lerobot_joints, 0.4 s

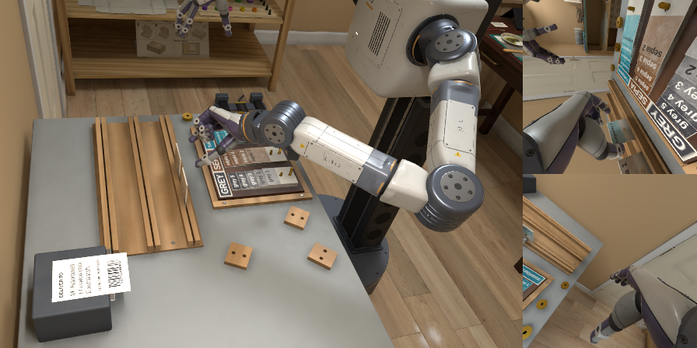R joints 92 41 -79 120 -118 92 -105, 520 -115 192, 0 0 -100, 100 0 0, 96, tips 15 -12 123, 21 106 124, 4 106 125, -13 107 122, -28 104 102. L joints 52 59 -59 110 75 -37 -64, 592 187 74, 73 -2 -68, 3 100 0, 42, tips 15 -8 124, 15 -86 126, 6 -44 74, -9 -40 66, -21 -39 59. Torso joints 638. Camera 799 936 731, -33 -67 -67, -94 29 17
{"right_j1.pos": 92.4, "right_j2.pos": 41.4, "right_j3.pos": -78.8, "right_j4.pos": 119.8, "right_j5.pos": -118.2, "right_j6.pos": 91.8, "right_j7.pos": -104.6, "right_grip.pos": 100, "right_thumb_x.pos": 14.9, "right_thumb_y.pos": -12.0, "right_thumb_z.pos": 123.1, "right_index_x.pos": 21.1, "right_index_y.pos": 105.6, "right_index_z.pos": 124.2, "right_middle_x.pos": 3.9, "right_middle_y.pos": 106.3, "right_middle_z.pos": 125.3, "right_ring_x.pos": -12.5, "right_ring_y.pos": 106.7, "right_ring_z.pos": 121.6, "right_little_x.pos": -28.1, "right_little_y.pos": 104.4, "right_little_z.pos": 102.2, "left_j1.pos": 51.8, "left_j2.pos": 59.3, "left_j3.pos": -58.9, "left_j4.pos": 110.5, "left_j5.pos": 74.5, "left_j6.pos": -36.8, "left_j7.pos": -64.1, "left_grip.pos": 44, "left_thumb_x.pos": 15.3, "left_thumb_y.pos": -7.5, "left_thumb_z.pos": 124.4, "left_index_x.pos": 15.0, "left_index_y.pos": -85.9, "left_index_z.pos": 125.6, "left_middle_x.pos": 6.4, "left_middle_y.pos": -43.7, "left_middle_z.pos": 74.1, "left_ring_x.pos": -9.4, "left_ring_y.pos": -40.2, "left_ring_z.pos": 65.5, "left_little_x.pos": -20.9, "left_little_y.pos": -38.9, "left_little_z.pos": 59.3, "t1.pos": 637.9}

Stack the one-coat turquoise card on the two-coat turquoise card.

{"right_j1.pos": 92.4, "right_j2.pos": 41.4, "right_j3.pos": -78.8, "right_j4.pos": 119.8, "right_j5.pos": -118.2, "right_j6.pos": 91.8, "right_j7.pos": -104.6, "right_grip.pos": 100, "right_thumb_x.pos": 14.9, "right_thumb_y.pos": -12.0, "right_thumb_z.pos": 123.1, "right_index_x.pos": 21.1, "right_index_y.pos": 105.6, "right_index_z.pos": 124.3, "right_middle_x.pos": 3.9, "right_middle_y.pos": 106.3, "right_middle_z.pos": 125.3, "right_ring_x.pos": -12.6, "right_ring_y.pos": 106.7, "right_ring_z.pos": 121.6, "right_little_x.pos": -28.1, "right_little_y.pos": 104.3, "right_little_z.pos": 102.2, "left_j1.pos": 50.3, "left_j2.pos": 58.7, "left_j3.pos": -59.0, "left_j4.pos": 109.6, "left_j5.pos": 72.1, "left_j6.pos": -33.4, "left_j7.pos": -65.2, "left_grip.pos": 44, "left_thumb_x.pos": 14.4, "left_thumb_y.pos": -7.5, "left_thumb_z.pos": 124.4, "left_index_x.pos": 15.0, "left_index_y.pos": -86.5, "left_index_z.pos": 125.6, "left_middle_x.pos": 6.4, "left_middle_y.pos": -43.8, "left_middle_z.pos": 73.7, "left_ring_x.pos": -9.5, "left_ring_y.pos": -40.2, "left_ring_z.pos": 65.5, "left_little_x.pos": -21.2, "left_little_y.pos": -39.3, "left_little_z.pos": 59.0, "t1.pos": 637.9}
